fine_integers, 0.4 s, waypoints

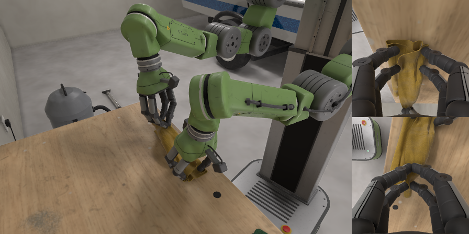R 585 -183 959, 0 21 -98, 100 3 1, 0, tips 18 -2 147, 18 7 148, -18 5 148, -18 -10 147. L 619 -54 902, -7 -30 -95, 97 -24 0, 35, tips 18 25 146, 18 -26 147, -18 -26 147, -18 25 147. Camera 943 247 1364, -56 -59 -58, -71 70 -3
58500,-18323,95892,-20719,-21473,-2302,0,1846,-191,14703,1842,696,14804,-1842,520,14800,-1842,-982,14749,61915,-5388,90192,23023,18122,-3620,3478,1807,2527,14641,1842,-2551,14657,-1842,-2552,14651,-1842,2532,14684

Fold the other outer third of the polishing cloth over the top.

55402,-18383,94449,-19121,-22765,-2022,0,1845,2967,12474,1842,-3812,11259,-1842,-3958,11212,-1842,3395,11473,61897,-5385,90181,23016,18119,-3609,3542,1811,2523,14645,1842,-2617,14662,-1842,-2559,14645,-1842,2504,14680
